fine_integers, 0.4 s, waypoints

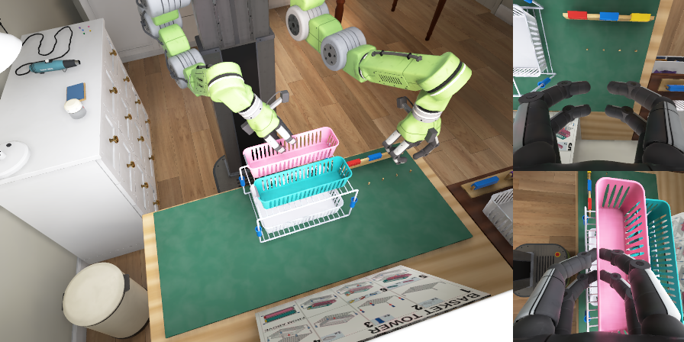R 409 13 231, 14 52 -84, 99 -1 16, 0, tips 19 -4 145, 18 6 146, -18 6 146, -18 -5 145. L 539 304 201, 1 0 -100, 0 100 0, 20, tips 19 18 130, 18 -18 130, -18 -18 131, -18 17 131. Base. Camera 939 -179 870, -58 11 -80, 28 96 -8
40896,1327,23128,-19316,-19994,-7127,0,1880,-409,14525,1842,621,14559,-1842,607,14553,-1842,-523,14530,53884,30418,20078,28,31339,24,2006,1903,1798,13021,1842,-1807,13036,-1842,-1801,13069,-1842,1720,13060,0,0,0

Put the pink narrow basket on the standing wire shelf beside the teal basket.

40973,1264,21520,-19262,-20013,-7083,0,1872,1906,13003,1842,-2751,12158,-1842,-2756,12159,-1842,2761,12253,53908,30430,20076,30,31336,49,1984,1897,1836,13005,1842,-1791,13033,-1842,-1783,13065,-1842,1709,13067,-1,-4,0
